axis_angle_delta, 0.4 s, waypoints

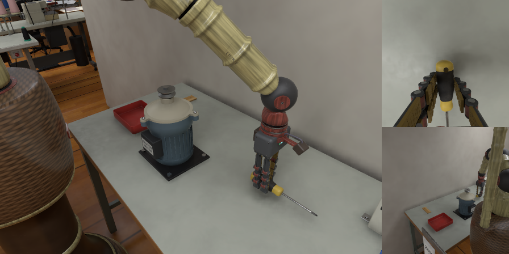R 689 -381 56, 0 1 -100, 95 30 0, 32. Base. Camera 278 -806 623, 33 76 -55, 90 -43 -5

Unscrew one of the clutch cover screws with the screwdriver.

position: 0.7 8.4 5.0; rotation: -0.01 0.01 -1.00 18.5; gripper: 0.0
base: 0.0 0.0 0.0
